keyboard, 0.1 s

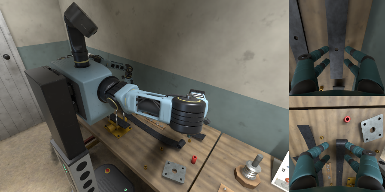R 252 582 586, 0 100 0, -66 0 -75, 38, tips 19 -27 131, 19 27 131, -19 27 131, -19 -27 131. L -133 697 1230, 0 100 0, 66 0 75, 37, tips 19 27 131, 19 -27 131, -19 -27 131, -19 27 131. Base. Camera 740, 1 52 85, 100 -2 0

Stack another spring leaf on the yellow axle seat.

R> x1 L> a1 f6 w1
